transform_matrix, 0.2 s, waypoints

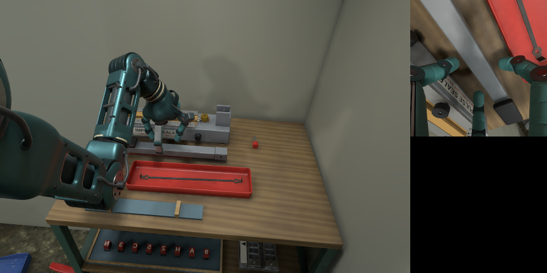R 531 -108 51, 0 0 -100, -43 90 0, 64, tips 0 -40 152, 35 20 152, -35 20 152. Base. Camera -88 -204 574, 78 -3 -63, 0 -100 4
matrix: -0.903 -0.430 -0.003 0.531 -0.430 0.903 0.000 -0.108 0.002 0.001 -1.000 0.051; gripper: 0.064; thumb: 0.000 -0.040 0.152; index: 0.035 0.020 0.152; middle: -0.035 0.020 0.152
base: 0.000 0.000 0.000

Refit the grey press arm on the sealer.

matrix: -0.903 -0.430 -0.004 0.531 -0.430 0.903 0.001 -0.108 0.003 0.003 -1.000 0.032; index: 0.036 0.021 0.153; middle: -0.036 0.021 0.153
